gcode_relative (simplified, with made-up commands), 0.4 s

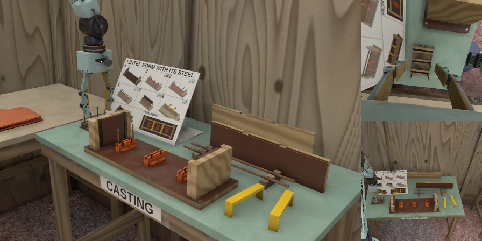R 634 -4 946, -1 0 -100, -100 0 1, 98. Base. Camera -268 -1282 1462, 70 63 -35, 67 -74 2

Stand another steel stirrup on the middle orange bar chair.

G91 G1 X0.1 Y-0.4 Z-18.6
